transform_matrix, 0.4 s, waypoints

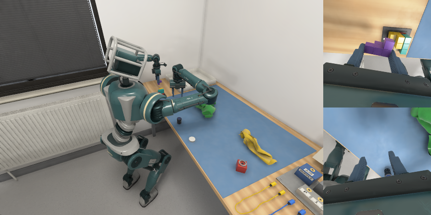R 368 -134 144, 1 0 -100, 58 -82 1, 53. L 500 198 118, 0 0 -100, -57 -82 0, 56. Base. Camera -459 -746 777, 59 56 -59, 66 -75 -5
right matrix: 0.818 0.575 0.010 0.368 0.575 -0.818 0.001 -0.134 0.009 0.005 -1.000 0.144; gripper: 0.053
left matrix: 0.821 -0.571 -0.003 0.500 -0.571 -0.821 0.003 0.198 -0.004 -0.001 -1.000 0.118; gripper: 0.056
base: 0.000 0.000 0.000

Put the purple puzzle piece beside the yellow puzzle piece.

left matrix: 0.305 -0.952 0.000 0.489 -0.952 -0.305 0.002 0.182 -0.002 -0.001 -1.000 0.119; gripper: 0.046
